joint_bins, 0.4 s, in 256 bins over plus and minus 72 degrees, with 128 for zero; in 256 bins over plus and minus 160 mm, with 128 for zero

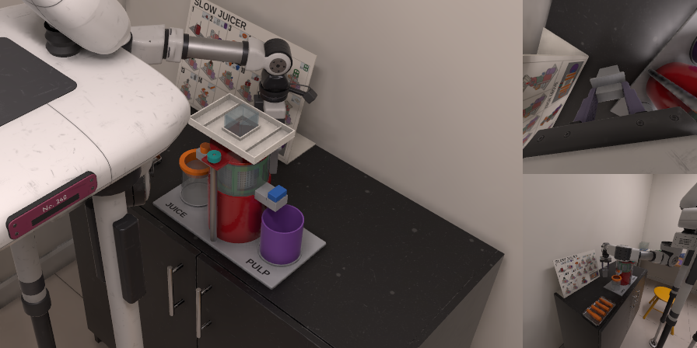R joints -57 98 96 102 83 82 0, 742 60 131, 0 0 -100, -70 -72 0, 43. Torso joints 670. Base. Camera -380 -844 1267, 58 48 -66, 67 -74 5

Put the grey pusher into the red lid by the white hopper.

124 139 113 129 114 139 133 84 128 128 128 128
